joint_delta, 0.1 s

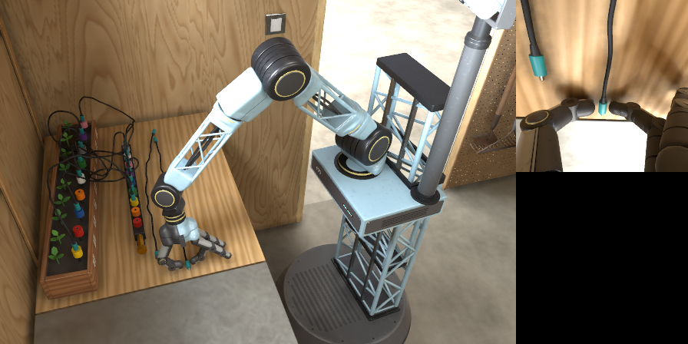R joints -16 40 -18 108 35 43 155, 681 84 886, -6 20 -98, -100 1 6, 21, tips 0 -23 157, 30 123 159, 0 21 160, -30 124 157. Torso joints 513. Base. Camera 822 1014 2073, -28 -70 -66, -93 36 2

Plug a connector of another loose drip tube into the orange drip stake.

R502505502500504494496500t500500500i500502498m500500500r500500500 B500500500
